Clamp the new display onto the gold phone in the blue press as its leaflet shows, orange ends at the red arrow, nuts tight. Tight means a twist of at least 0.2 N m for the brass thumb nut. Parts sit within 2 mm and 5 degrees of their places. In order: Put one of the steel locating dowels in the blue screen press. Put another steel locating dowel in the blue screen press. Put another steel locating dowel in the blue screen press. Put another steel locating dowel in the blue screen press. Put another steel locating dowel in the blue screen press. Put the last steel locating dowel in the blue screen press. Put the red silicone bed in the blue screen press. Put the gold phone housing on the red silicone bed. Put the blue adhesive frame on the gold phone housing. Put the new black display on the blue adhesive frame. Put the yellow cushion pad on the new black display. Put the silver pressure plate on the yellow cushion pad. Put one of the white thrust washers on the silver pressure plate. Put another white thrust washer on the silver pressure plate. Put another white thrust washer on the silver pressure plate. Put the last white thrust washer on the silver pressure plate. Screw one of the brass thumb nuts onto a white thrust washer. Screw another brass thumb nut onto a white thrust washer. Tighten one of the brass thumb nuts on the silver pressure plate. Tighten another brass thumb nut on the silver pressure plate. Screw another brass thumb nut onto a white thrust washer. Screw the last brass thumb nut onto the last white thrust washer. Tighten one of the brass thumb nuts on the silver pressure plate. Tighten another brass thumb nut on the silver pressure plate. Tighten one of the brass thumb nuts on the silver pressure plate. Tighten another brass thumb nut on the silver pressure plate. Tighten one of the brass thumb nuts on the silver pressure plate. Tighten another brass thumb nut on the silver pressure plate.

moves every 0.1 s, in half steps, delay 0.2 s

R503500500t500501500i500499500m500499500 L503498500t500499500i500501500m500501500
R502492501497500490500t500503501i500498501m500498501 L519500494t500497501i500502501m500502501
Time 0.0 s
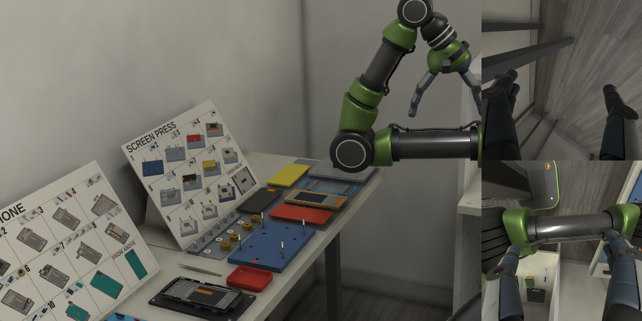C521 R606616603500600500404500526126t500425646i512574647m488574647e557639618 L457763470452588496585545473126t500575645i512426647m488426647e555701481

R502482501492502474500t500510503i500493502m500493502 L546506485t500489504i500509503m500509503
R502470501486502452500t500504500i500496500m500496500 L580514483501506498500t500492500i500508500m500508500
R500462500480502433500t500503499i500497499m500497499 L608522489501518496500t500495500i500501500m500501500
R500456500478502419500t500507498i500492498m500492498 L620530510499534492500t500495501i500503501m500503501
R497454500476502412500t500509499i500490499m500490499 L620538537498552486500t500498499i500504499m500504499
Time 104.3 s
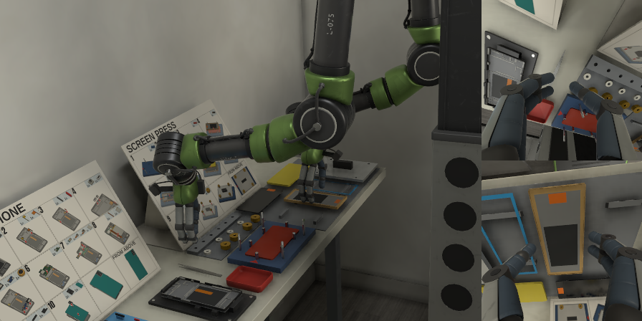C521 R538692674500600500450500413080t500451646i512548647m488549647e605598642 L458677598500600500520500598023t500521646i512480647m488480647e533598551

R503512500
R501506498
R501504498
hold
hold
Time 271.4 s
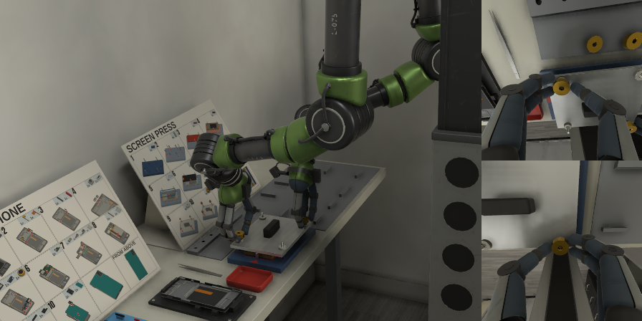C521 R526685622500600501523499597025t500477645i512519646m488519646e608598645 L485685608500600499550501587024t500522645i512480646m488481646e544599546

R501498498501378498500t500499500 L503498500503378502500t500501501m500498501
R503498500501394498500m500503500 L502498501502394504500
R502498501501406498500t500502501i500499501m500499501 L502498501502408504500t500498500i500502500m500502500
R502498501501434498500t500507501i500496501m500497501 L500498503502436504500t500495500i500505500m500505500
R501498498501468498500t500505500 Lt500495500
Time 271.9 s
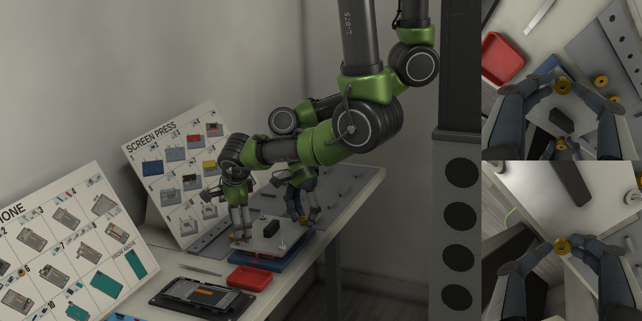C521 R526685621499600500438499578028t500476645i512522646m488522646e595599644 L486685608501600499462502592028t500523645i512478647m488478647e552598538

R501500498501512498500t500501500i500495500m500495500 L502498501502512501500t500501500i500505500m500505500
R500500500501550498500i500494500m500495500 L503498500500550500500i500505500m500505500
R502500501500576500500t500504498i500498499m500498499 L501498498500576500500t500492498i500504499m500504499
R502498501500598500500t500512495i500494497m500494497 L500498500500598500500t500482494i500509496m500509496
R503498500499616502500t500518493i500491496m500490496 L502498501500616500500t500475489i500515493m500514493
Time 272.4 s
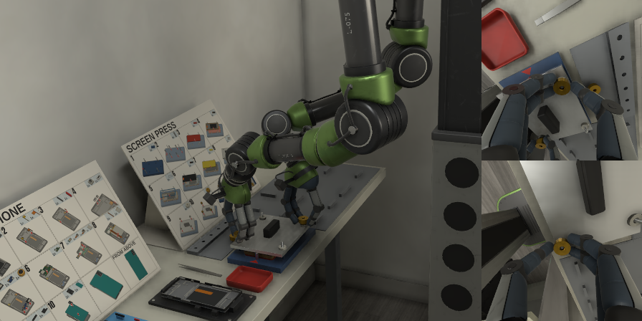C521 R525685621500600500430500572020t500479646i512516647m488517647e593599644 L486685608500600499454501589021t500522646i512484647m488484647e552598537

R502498501499630502500t500520492i500488495m500488495 L502498501502630501500m500515493
R502498501499636502500t500523490i500485494m500487495 L500498500503636500500m500514494
R502498501499636502500m500487495 L498496499501636498500i500515494m500514494
R502498501500636503500i500485494 L498496499500636497500t500478490m500515494
R502498501500622503500 L500496500498622499500
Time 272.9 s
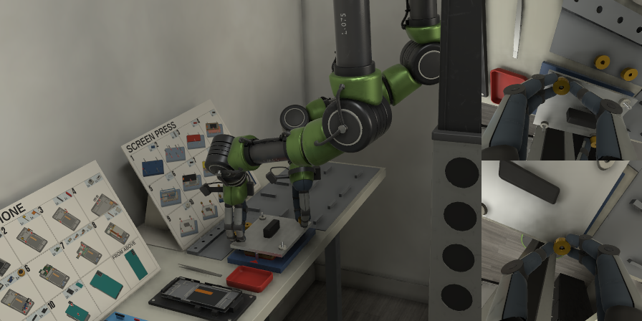C521 R526685621501600501507499600015t500482645i512515646m488514645e607598645 L486685608499600499535501594015t500518645i512485646m488486645e546599544

R503498502500604503500 L500496500498606499500
R503498502500590503500 L500496500498592499500
R502498501500570503500t500512496i500493498m500494498 L499496502498570499500t500488496i500508497m500507497
Rt500501500i500500501m500499500 L499496502498542499500t500501500i500501500m500501500
R503498502500502503500t500498500i500501500m500501500 L499496502498502499500t500502500i500499500m500499500
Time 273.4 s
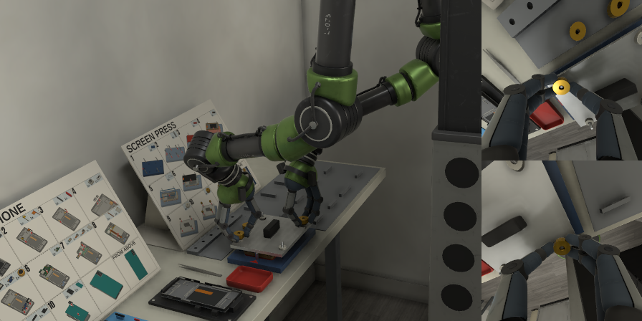C521 R525685621501600500581499559015t500482645i512514646m488514645e617596649 L486685608499600501594501534015t500518644i512485646m488487645e534598553

R503498502502464501500t500497500i500502500m500502500 L500498500498464499500t500503500i500498500m500498500
R503500502502436501500t500497499i500504499m500503499 L501498498497436500500t500503500i500496500m500497500
R500500500500426500500 L501500498500426500500
R500498497499434502500m500503500 L504500498500434500500
R501498496497444500500t500499500 L503498500502444501500t500499500i500497500m500497500
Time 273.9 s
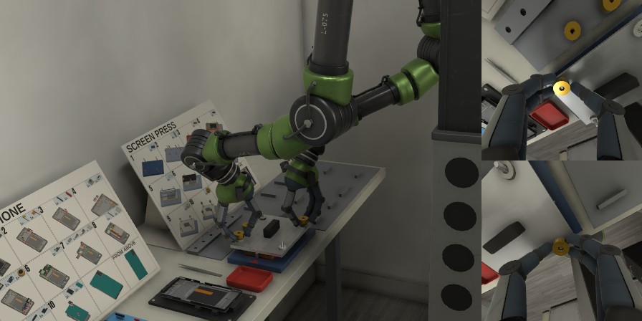C521 R526685622500600501577499564023t500477645i512518646m488517645e617596648 L485685608500600500591500540023t500523645i512482646m488482646e535598552

R500498497499452502500m500501500 L504498498500452500500t500500501m500496500
R501498498500454500500t500501500i500502500m500502500 L501498498502454501500t500501500i500497500
R501498498500454500500t500500501i500503501m500503501 L501500498500456500500t500501500
R500498500500444500500m500503501 L501500498502444501500m500499500
R500500500500416500500 L501500498500416500500
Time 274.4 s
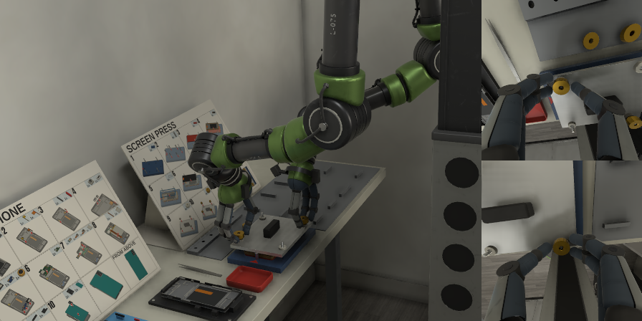C521 R526685621500600500545500589026t500477645i512520646m488520645e613597646 L485685608500600500568500573028t500523645i512478646m488478646e540599548

R503500500501390498500i500501500 L502498497500390500500
R501498498501372498500 L504498498502372501500
R501498498500372497500m500501500 L504498498500372503500m500499500
R501498498500384497500 L503498500502386504500
R501498498500400497500 L502498501502400504500
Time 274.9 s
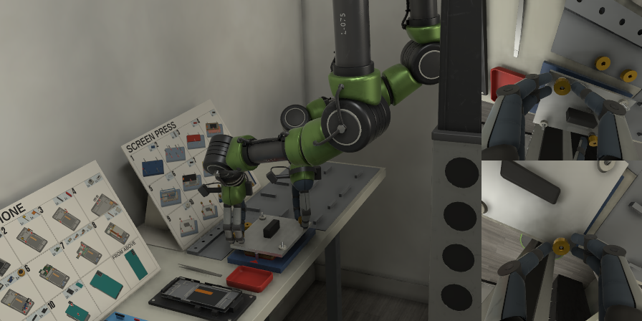C521 R526685622499600501475499597029t500476646i512523646m488522646e601599645 L485685607501600499503501600029t500524645i512477646m488478646e550598541

R501498498501418498500 L502498504503418502500
R500498500501446498500 L502498504503446502500
hold
hold
R503500500
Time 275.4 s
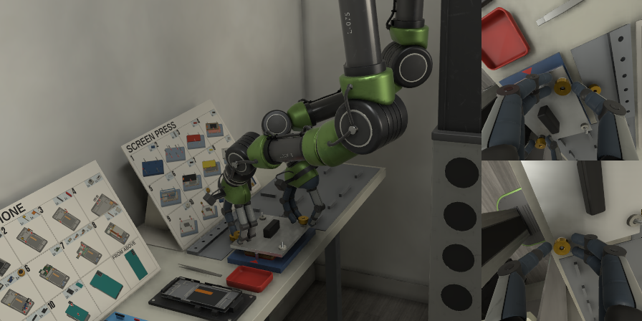C521 R525685622499600500423499563029t500476646i512523646m488523646e592599644 L485685608500600500444500583030t500524645i512477646m488477646e552597536

hold
Rt500502500i500499500m500499500 Lt500499500i500501500m500501500
Rt500506500i500495500m500491500 Lt500495500i500509500m500509500
R503500500500502500500 L503498500500502500500m500510500
R503500500500524500500t500503500i500495500m500496500 L503500500498524499500t500495500i500504500m500504500
R501500498500552500500t500500499i500495500m500497500 L503500500498552499500t500499500
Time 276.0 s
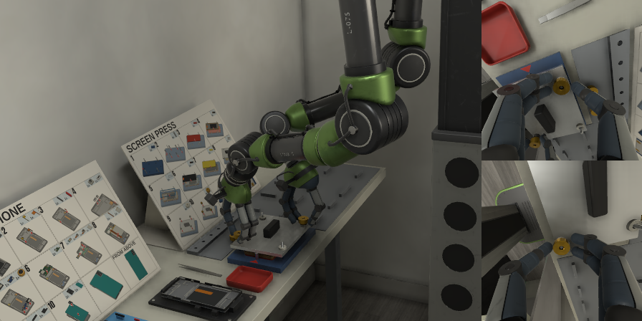C521 R525685622500600500422500562026t500478646i512521646m488521646e592599644 L485685608500600500442500582026t500522645i512479646m488479646e552597536

R500498500500574500500t500502499i500498500m500499500 L503500500500574500500t500490496i500506498m500506498
R500498500499596502500t500511496i500494498m500492498 L503500500500596500500t500481492i500513495m500513495
R503498500499614502500t500520492i500488495m500486495 L503498500500614500500t500477489i500516493m500516493
R503498500500628503500t500524489i500485493m500483492 L503498500501628498500
R502498501499634502500t500523490i500486494m500485493 L500498500501636498500t500478490i500516494
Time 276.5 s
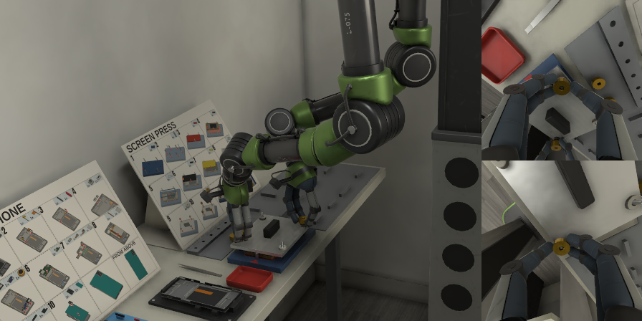C521 R525685622500600501451500587018t500480645i512515646m488515647e597599644 L485685608500600499477501597016t500519645i512485646m488485646e551598539

R502498501499636502500m500486494 L500496500501638498500
R502498501499636502500 L500496500501636498500
R502498501500610503500 L500496500500612497500
R502498501499576504500 L500496500500576497500
R504498501500546503500 L500496500498548499500
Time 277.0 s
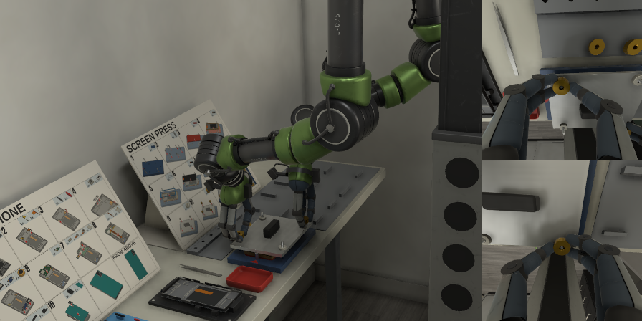C521 R525685621501600500552499585015t500481645i512514646m488514646e614597647 L485685608499600500574501568015t500518644i512485646m488486645e538599550

R504498501500534503500t500521491m500484493 L500496500498534499500
R506498499502528501500 L500496500500530500500
R506498499502528501500t500520491i500488495m500483493 L500496500500528500500
R506498499500526500500 L500496500499528502500
R506498499500528500500 L500496500499528502500
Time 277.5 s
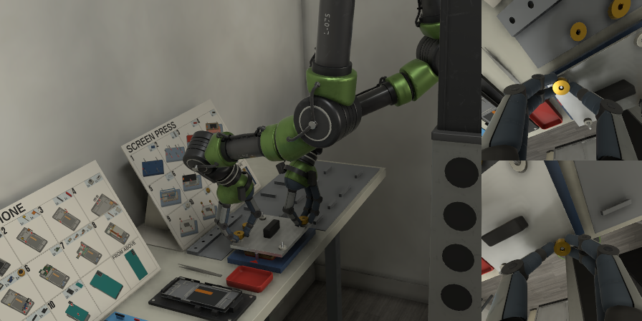C521 R525685621500600500577500564015t500482645i512514645m488515646e617596649 L485685608500600500592500540015t500518644i512485646m488486645e534598553

R506498499500528500500 L500496500499528502500
R506498499502526501500t500517493i500490496m500486494 L500496500500528500500t500482492i500515494m500513495
R504498498502520501500t500507498i500496499m500494498 L500496500500520500500t500492497i500506498m500505498
Rt500499500i500501500m500501500 Lt500501500i500499500m500499500
Rt500498500i500502500m500502500 Lt500502500i500498500m500498500
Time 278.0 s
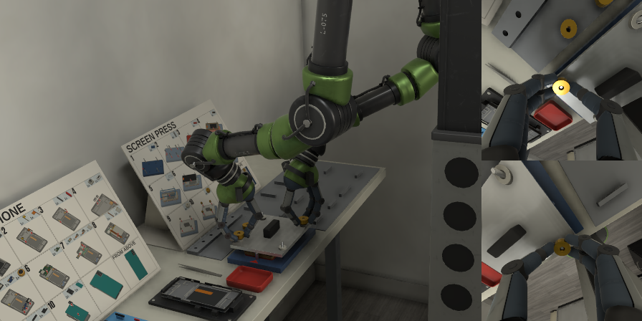C521 R525685621500600500588500547015t500482645i512514645m488515646e618596650 L485685608499600500598500521015t500518644i512485646m488486645e532598554

R503500500500500500500t500498500i500502500m500503500 Lt500503500i500498500m500497500
Rt500497500i500503500m500504500 Lt500503500i500497500m500497500
R502500501501496498500 L500500500500498500500
R502500501501476498500 L500500500500476500500t500501500i500496500m500497500
R502500501501450498500i500503500m500503500 L501500498500450500500m500497500
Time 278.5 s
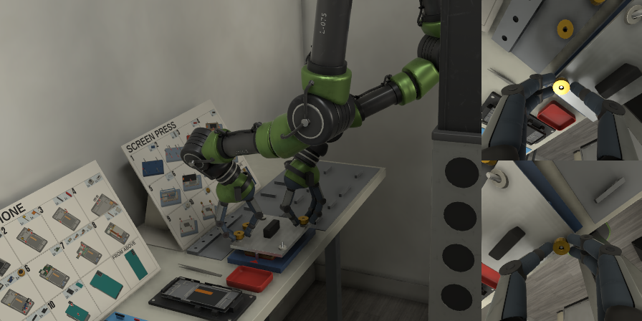C521 R525685621500600500590501543023t500478645i512518646m488519646e618596651 L485685608500600500599500516024t500522645i512481646m488482646e532598555

R501498498500430500500i500504500 L504498498500430500500t500501501m500497501
R501498498499410502500 L504498498500410500500
R500498497499390502500 L502498497500390500500i500499500
R500498497499374502500 L502500497500374500500m500499500
R498498496499366502500 L501500498502366501500
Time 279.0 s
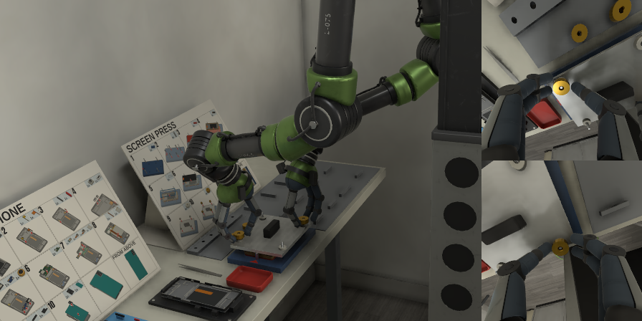C521 R526685622501600501563499578029t500476645i512522646m488522647e615597647 L485685608500600500582501557029t500524645i512478646m488478647e538599550

R498498499498364499500 L503500500502364501500
R498498499500362497500 L503498500502364501500
R500498500500372497500 L503498500502374501500
R501498498501388498500 L503498500502390504500
R503498500501404498500 L503498500502404504500
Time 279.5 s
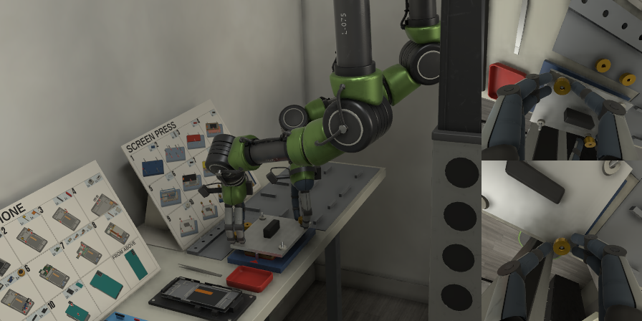C521 R526685621499600500479500598029t500476645i512522646m488523647e603598645 L485685608501600498507502600029t500524646i512477647m488477647e548598542

R502498501501426498500t500505500i500493500m500495500 L500498503502428504500t500495500i500505500m500505500
Ri500491500 L500498503503458502500
R502500501501498498500t500505500i500496500m500495500 L500498503502498501500t500498500i500505500m500505500
R500500500501540498500t500499500i500496500m500495500 L503500500500540500500t500501500i500505500m500505500
R503500500500568500500t500501500i500499500m500499500 L503500500500568500500t500499500i500502500m500502500
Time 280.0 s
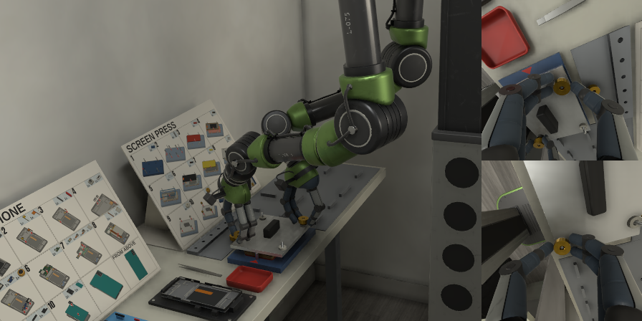C521 R526685621500600500423500564021t500480645i512517646m488519647e592599644 L485685608500600500444500583022t500520646i512481647m488481647e552598537

R503500500500592500500t500510497i500494498m500494498 L503498500500592500500t500490497i500505498m500506498
R503500500500612500500t500519492i500488495m500488495 L502498501502612501500t500481492i500510495m500511495
R503498500500626500500t500523489i500483493m500484493 L503498502502626501500t500478490i500513494m500514494
R502498501500634503500i500485494 L504498501503634500500t500477489i500514494m500514494
R503498502500636503500 L503496500501636498500t500478490
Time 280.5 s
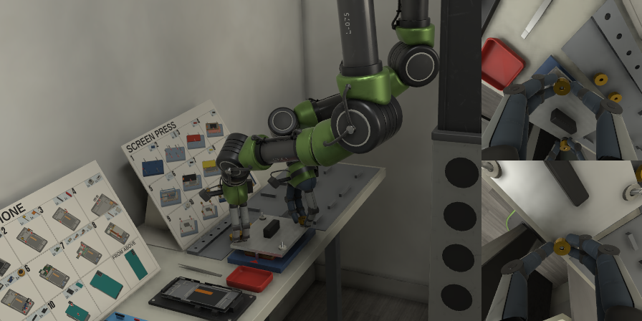C521 R525685621501600500471500596016t500482645i512514646m488515646e602599645 L485685608500600499500501600016t500519645i512486645m488485646e548598542

R503498502500638503500 L503496500500638497500m500515494
R503496502498618503500i500485494 L501496498500618497500
R502496501499584504500 L501496498498584499500
R506498499499554502500 L501496498498552499500
R507498498499536502500i500489495m500483493 L501496498498536499500
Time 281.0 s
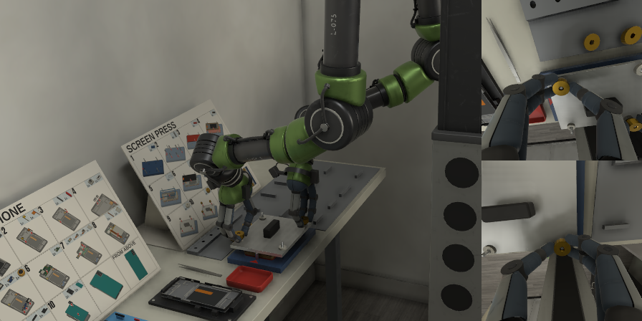C521 R525685622501600500561499579014t500482644i512512645m488516646e615597647 L485685608499600500581500559015t500518644i512486645m488485646e537599551

R504498498500490500500 L503498500502490501500
L503498500502480501500
hold
hold
hold
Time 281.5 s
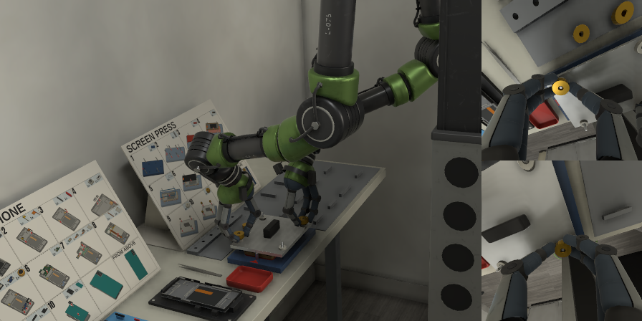C521 R524685622500600500568500573014t500483644i512511645m488517646e615596648 L486685608499600501586500551015t500518644i512485645m488485646e536599551

R506498499500512500500 L501498498500512500500
R506498499500526500500 L501498498500526500500
R506498499500536500500 L501498498500536500500
R506498499500538500500t500520491m500481492 L502498501500538500500
R507498498500538500500 L502498501500540500500
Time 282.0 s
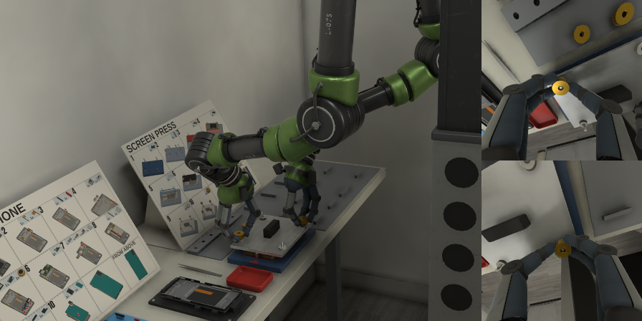C521 R524685622500600500573500569014t500483644i512511645m488517646e616596648 L486685608500600500589500545015t500517644i512485645m488485646e535599552

R505498496500538500500t500519492i500492497m500479492 L500498503500538500500t500481492i500517494
R506498495500526500500 L500498503502528501500
hold
R506500495500506500500i500494497m500477490 L499498504i500519492m500513494
hold
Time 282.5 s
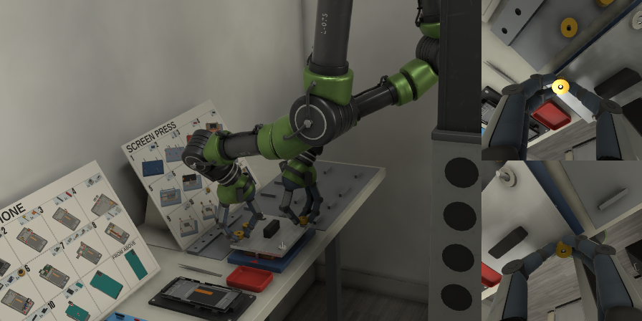C521 R524685622500600500587500549012t500484644i512509645m488519647e617596650 L486685608500600500597500522015t500517644i512483646m488487645e533598554

hold
hold
R501498498500500500500 L501498498500500500500
hold
hold
hold
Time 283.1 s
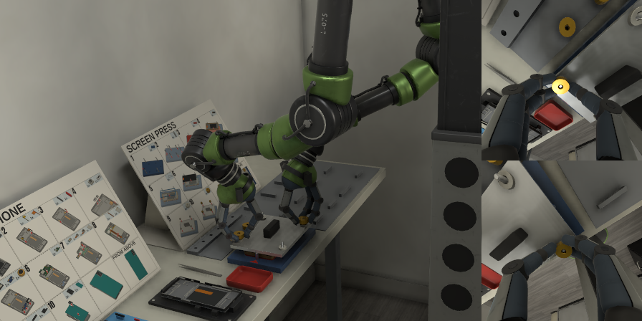C521 R524685622500600500588500548012t500485643i512508644m488519647e617596650 L486685607500600500598500522014t500517644i512483646m488487645e533598554

R501500498500500500500 L501498498500500500500
hold
hold
Rm500475489
R501500498500500500500 L501498498500500500500
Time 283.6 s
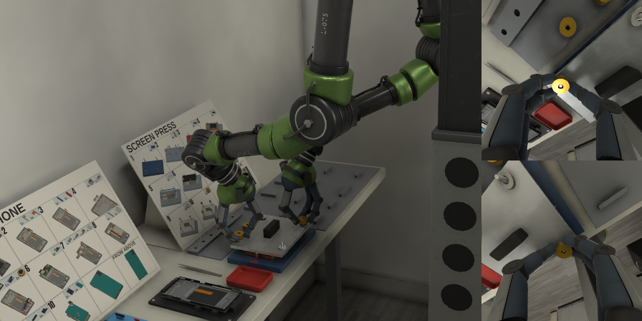C521 R524685622501600500587499549012t500485643i512508644m488519647e617596649 L486685607500600500597500522014t500517644i512483646m488487645e533598554

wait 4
Rt500509497i500497499m500486495 Lt500489496i500511496m500506498
Rt500501500i500499500m500498500 Lt500499500i500501500m500501500
Rt500499500i500501500m500501500 Lt500501500i500499500m500499500
Rt500498500i500503500m500502500 Lt500502500i500498500m500498500
Rt500497500i500504500m500503500 Lt500503500i500497500m500496500
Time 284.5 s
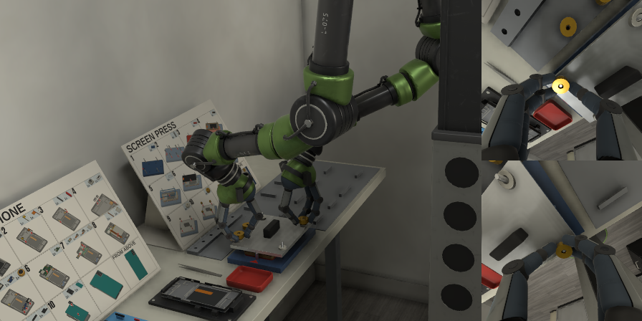C521 R524685622501600500587499549014t500484644i512509645m488521647e616596649 L486685607500600500597500523018t500519645i512482646m488486646e533598554

Rt500494500i500510500m500504499 Lt500503500i500497500m500496500
Rt500494501i500514501 Lt500503500i500497500
Ri500514501m500501500 L503500500m500495500
Rt500497501i500507501m500499500 Lt500502500i500498500m500495500
Ri500501501
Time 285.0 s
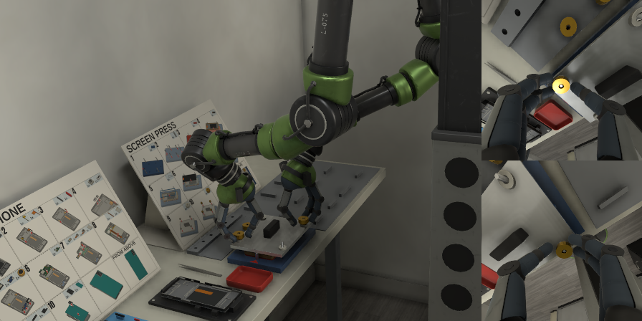C521 R524685622501600500587499549030t500477645i512523645m488525646e616596649 L486685607500600500597500523026t500523645i512478646m488481646e533598554

R503494500 L500496500t500502501m500497501
R505486496500502500500 L500486503500502500500
R509478494 L499478504500504500500
R506474495 L500474503
R508474503502498501500 L500472503500508503500
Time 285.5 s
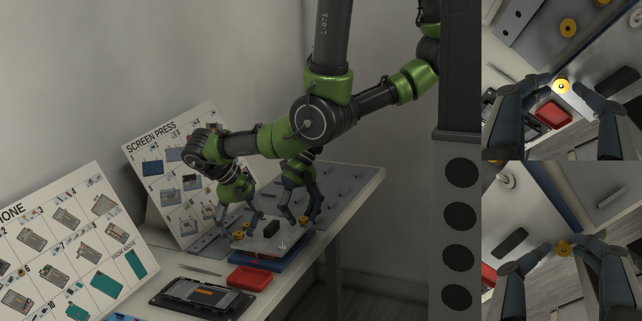C521 R524683622501600500588499548031t500475645i512524646m488524646e617596650 L486683608500600500598500522032t500525646i512476646m488476647e533598554

R508474516502488501500 L502466504500518507500
R514480531500478500500 L501466508499534512500
R519484544500466500500 L502474514498552519500
R523488552500460500500 L501486518500564520500
R522490557500456500500 L500494520500570520500
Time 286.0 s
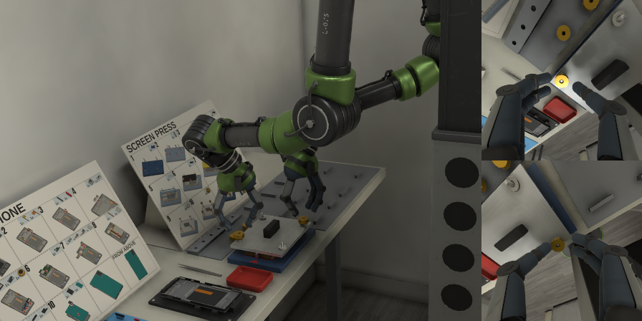C521 R527679626501600501582499557031t500475645i512524646m488524646e622595648 L485677610493600501600507504032t500525646i512476646m488476647e534598553

R522494557500454500500 L498498519502572517500
R522496557500454500500 L497498518504572515500
R520496550499458502500 L497498518504574511500
R517498538499468502500 L496498519502574507500
R512498524500478500500 L496498519502574504500
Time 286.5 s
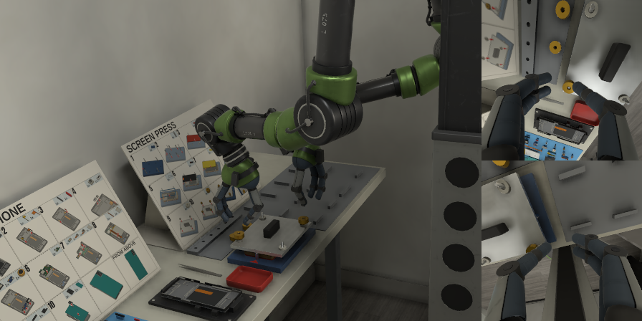C521 R532677638500600500559500581031t500475645i512524646m488524646e623594640 L485677614483598510586519453032t500525646i512476646m488476647e535598554

R506500515 L496500519500574503500
R504498508501494498500 L496500519500574500500
L494498521497574498500
R502498501500498500500 L494498521494574498500
L496500519491574498500
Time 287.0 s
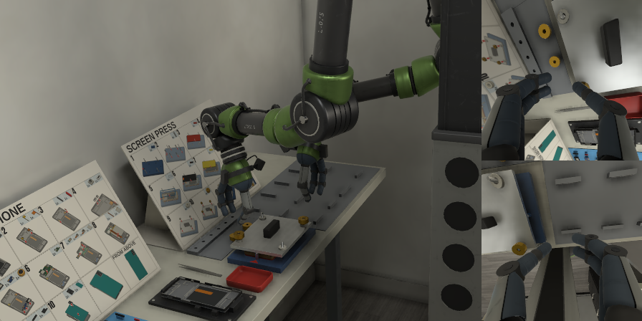C521 R533677642500600500551500586031t500475645i512524646m488524646e622595638 L484677618489598518553521418032t500525646i512476646m488476647e533598557

L496498522491574498500
L496498522487574498500
L498500523484574501500
L499504522480572503500
L497518520482570504500
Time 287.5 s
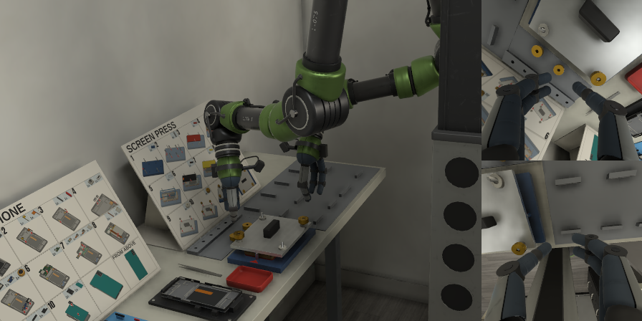C521 R533677642500600500550500587031t500475645i512524646m488524646e621595637 L483677623500599514501514401032t500525646i512476646m488476647e530597563

L497540518484562505500
L498554513486550505500
L500556507492532504500
L500544503
L502528501500506503500
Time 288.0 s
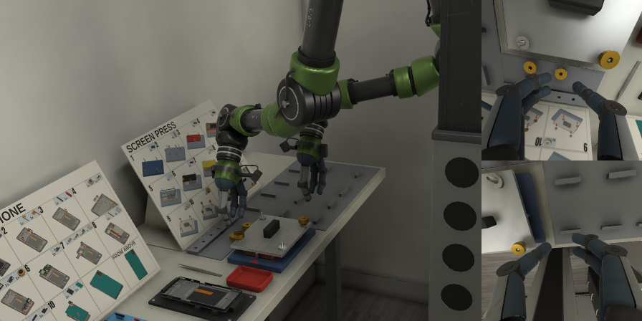C521 R533677642500600500550500587031t500475645i512524646m488524646e621595637 L482685627501600500454500411032t500525646i512476646m488476647e527594573

L501516498
hold
L501502498500500500500
hold
hold
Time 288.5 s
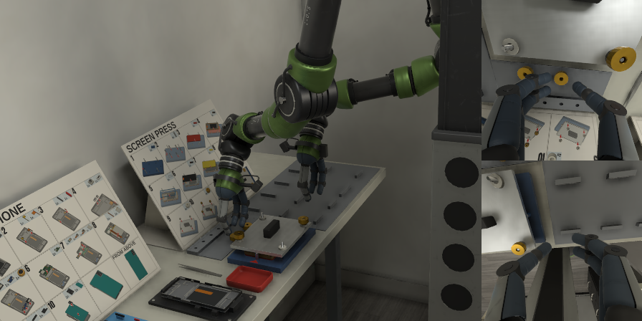C521 R533677642500600500550500587031t500475645i512524646m488524646e622595637 L482689627499600500452500412032t500525646i512476646m488476647e526594575

hold
L500512497
L500526497
L501530498
L501526498
L501518498
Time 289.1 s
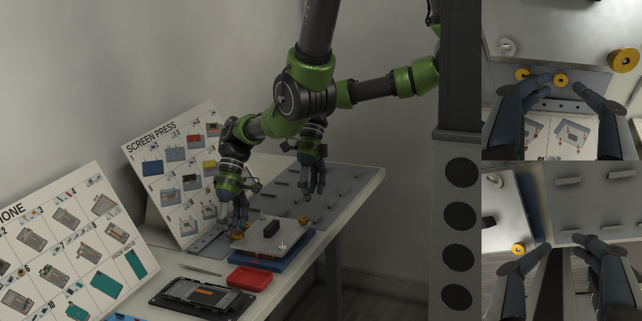C521 R533677642500600500550500587031t500475645i512524646m488524646e621595637 L482691627500600500452500412032t500525646i512476646m488476647e526593576

L501512498
hold
hold
L501502498
Lt500495500i500504500m500504500
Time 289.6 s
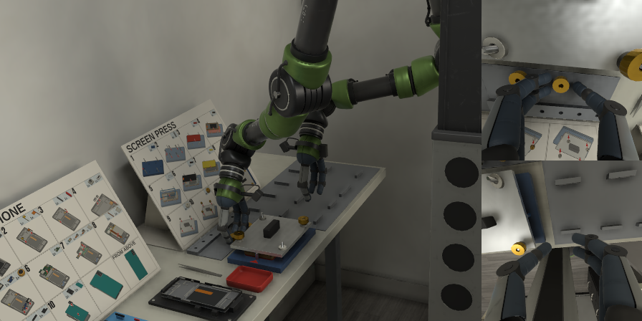C521 R533677642500600500550500587031t500475645i512524646m488524646e622595637 L482695627500600500452500412032t500525646i512476646m488476647e524592579

L501500498t500489500i500511500m500511500
Lt500496499i500502500m500503499
Lt500497500i500502500m500502500
Lt500497499i500502499m500502499
Lt500493498i500505499m500505499
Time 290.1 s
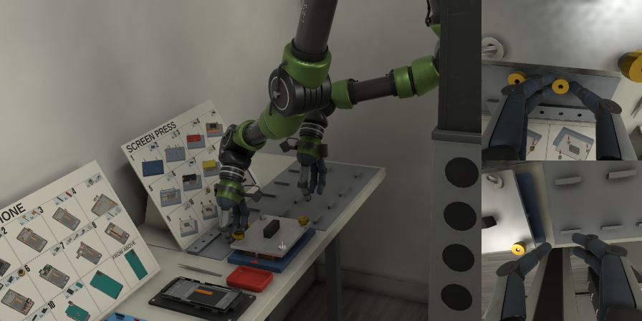C521 R533677642500600500550500587031t500475645i512524646m488524646e621595637 L482696627500600500452500412020t500519646i512482647m488482647e524592580

Lt500491497i500508498m500508498
Lt500491497
hold
hold
L501492498
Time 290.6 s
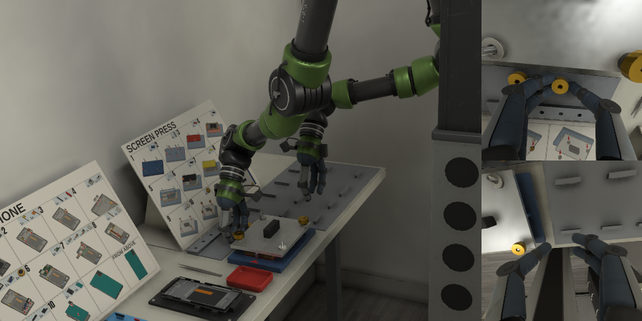C521 R533677642500600500550500587031t500475645i512524646m488524646e621595637 L482696627500600500452500412017t500517645i512482647m488483646e524592579

L501482498
L504460495
L507438490
L522420474500498500500
L540414453500496500500
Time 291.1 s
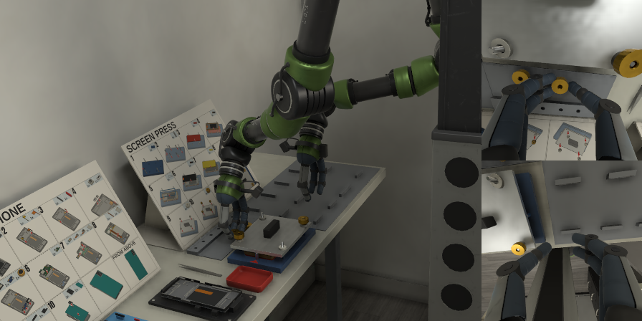C521 R533677642500600500550500587031t500475645i512524646m488524646e621595637 L482690627500600500452500412017t500517645i512482647m488483647e526594575

L563430430500492500500
L578454413500492500500
L586478405500490500500
L588492403500490500500
L584500408498490499500
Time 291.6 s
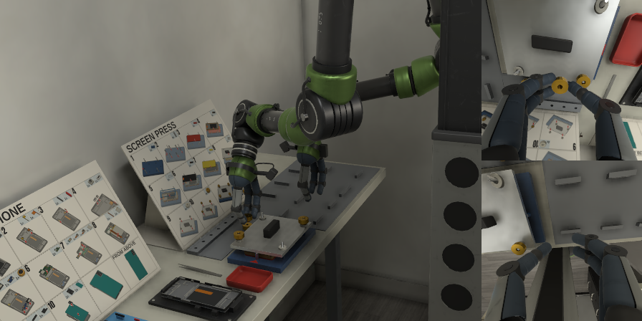C521 R533677642500600500550500587031t500475645i512524646m488524646e621595637 L494677613499600500456500410017t500517645i512482647m488483647e538599553

L578506416498492499500
L560512433500494497500
L543516452501496498500
L526514472
L514510485
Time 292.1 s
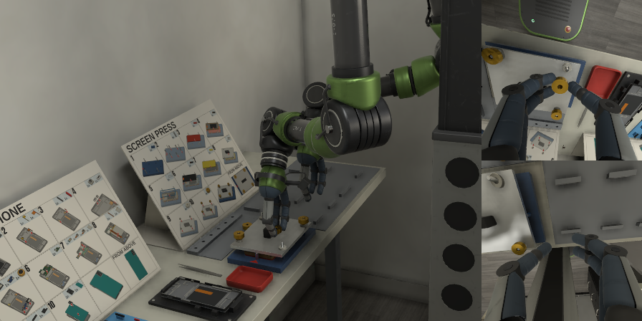C521 R533677642500600500550500587031t500475645i512524646m488524646e621595637 L509678596500600500462500408017t500517645i512482647m488483647e546598535

L506506492
hold
hold
hold
hold
L498502499
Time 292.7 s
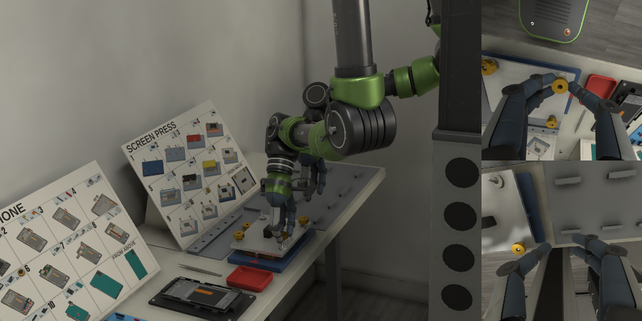C521 R533677642500600500550500587031t500475645i512524646m488524646e621595637 L511680594500600500462500408017t500517645i512482647m488483647e546598533

L498504499
L498506499
L500506497
hold
L501504498
L500506500
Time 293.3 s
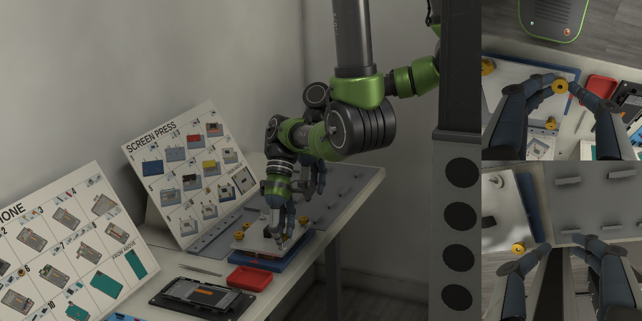C521 R533677642500600500550500587031t500475645i512524646m488524646e621595637 L510681594500600500462500408017t500517645i512482647m488483647e546598534

L500508500
L500508500
L501506498
L501506498t500493498i500508497m500508497
hold
